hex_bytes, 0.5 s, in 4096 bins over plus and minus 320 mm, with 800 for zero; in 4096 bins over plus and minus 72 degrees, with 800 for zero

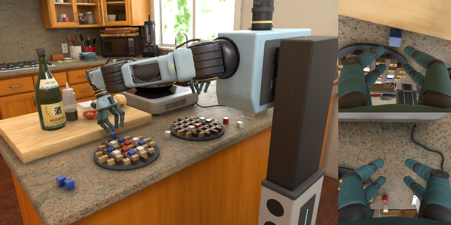R 154 349 1391, 0 100 0, 74 0 67, 34, tips 19 -25 131, 19 25 131, -19 25 131, -19 -25 131. L -237 408 1041, 31 93 -21, 57 0 82, 32, tips 18 24 131, 19 -24 131, -19 -24 131, -19 24 131. Base. Camera 469, -1 32 95, 100 2 0

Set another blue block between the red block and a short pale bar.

800800800800800800B1380080080080080080080080080080080080082D7F687E84A8018AAB66800800800800800800800800800800800800800800800
